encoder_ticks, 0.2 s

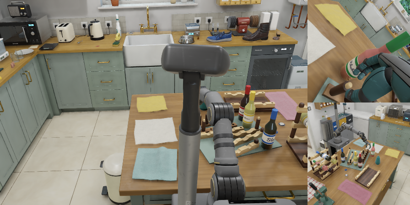R joints 2 40 6 69 -5 34 1, 663 41 120, 0 0 -100, 100 7 0, 32, tips 12 17 105, 20 61 106, 5 61 105. Torso joints 579. Base. Camera -539 232 908, 86 2 -51, 0 -100 -4
2068,2504,2121,2838,1991,2431,2057,32,12,17,105,20,61,106,5,61,105,579,0,0,2048

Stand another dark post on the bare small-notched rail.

2069,2504,2123,2842,1992,2426,2056,32,12,17,105,20,62,106,5,61,105,579,0,0,2048
